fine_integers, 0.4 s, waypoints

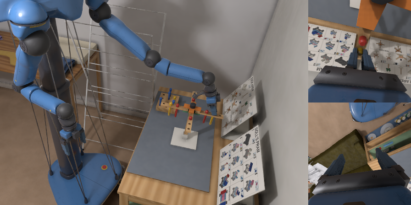R 223 -236 973, 14 -2 -99, 14 99 0, 94. L 769 317 1052, 34 8 -94, -25 97 -1, 18. Base. Camera 927 -877 2004, -32 71 -63, 88 46 7
22340,-23642,97295,2124,29950,-154,9400,76919,31694,105156,-3590,27673,498,1754,0,0,0

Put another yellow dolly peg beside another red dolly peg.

22465,-23563,97232,2070,30049,-82,9400,76147,31497,105629,-3600,27752,460,2954,-19,8,7
